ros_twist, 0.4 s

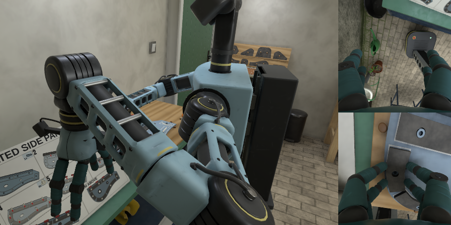R 422 -94 859, 0 0 -100, -1 -100 0, 32, tips 19 -20 131, 19 28 131, -19 26 132, -19 -21 131. L 272 411 1123, 0 0 -100, 0 -100 0, 112, tips 19 66 131, 19 -66 131, -19 -66 131, -19 66 131. Base. Camera 42 748 1444, 20 -90 -38, -97 -23 5

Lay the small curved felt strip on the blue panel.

right_twist: {linear: {x: 0.000, y: 0.001, z: -0.009}, angular: {x: 0.00, y: 0.00, z: 0.00}}
right_gripper: {position: 0.017}
right_thumb: {thumb_x: 0.000, thumb_y: -0.003, thumb_z: 0.002}
right_index: {index_x: 0.001, index_y: 0.004, index_z: 0.001}
right_middle: {middle_x: 0.001, middle_y: 0.004, middle_z: 0.002}
right_ring: {ring_x: 0.000, ring_y: -0.003, ring_z: 0.001}
left_twist: {linear: {x: 0.000, y: 0.000, z: 0.000}, angular: {x: 0.00, y: 0.00, z: 0.00}}
left_gripper: {position: 0.112}
left_thumb: {thumb_x: 0.000, thumb_y: 0.000, thumb_z: 0.000}
left_index: {index_x: 0.000, index_y: 0.000, index_z: 0.000}
left_middle: {middle_x: 0.000, middle_y: 0.000, middle_z: 0.000}
left_ring: {ring_x: 0.000, ring_y: 0.000, ring_z: 0.000}
cmd_vel: {linear: {x: 0.000, y: 0.000}, angular: {z: 0.000}}
